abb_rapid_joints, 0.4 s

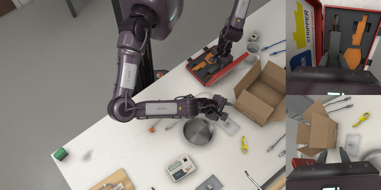R joints 31 66 -66 109 -20 -10 -63, 491 -171 882, 50 52 -69, -2 -79 -61, 40. L joints 81 24 -127 102 -51 -17 -130, 355 110 784, 0 1 -100, -90 43 0, 33. Torso joints 800. Base. Camera 514 -810 2151, -29 37 -88, 87 48 -9
T_ROB_R: MoveAbsJ [31.4,66.5,-65.7,108.6,-20.5,-9.9,-63.5], vmax, fine, tool0;
T_ROB_R: g_MoveTo 39.9;
T_ROB_L: MoveAbsJ [80.8,24.3,-127.5,102.3,-51.4,-16.9,-130.4], vmax, fine, tool0;
T_ROB_L: g_MoveTo 32.8;
Set_torso [800.0];
Set_base [0.0,0.0,0.0];

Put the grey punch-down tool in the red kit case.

T_ROB_R: MoveAbsJ [33.6,59.2,-65.3,106.5,-22.9,-31.4,-57.7], vmax, fine, tool0;
T_ROB_L: MoveAbsJ [80.9,24.3,-127.5,102.2,-51.5,-16.8,-130.4], vmax, fine, tool0;
T_ROB_L: g_MoveTo 0.8;
Set_base [0.0,-0.1,0.0];
